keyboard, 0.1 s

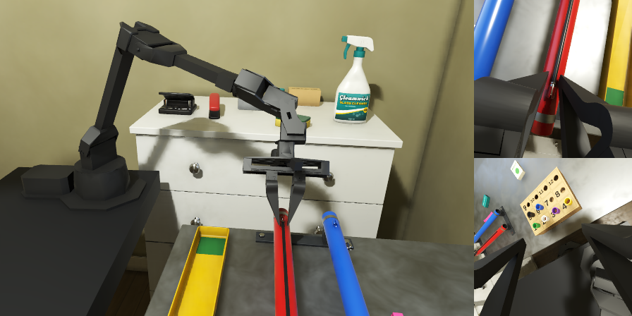R -177 124 -148, 51 84 16, -33 37 -87, 66. L 89 326 516, -4 82 -57, -100 0 7, 13. Camera 397, 1 39 92, 100 -3 0

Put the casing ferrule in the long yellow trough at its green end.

L> r1 k1
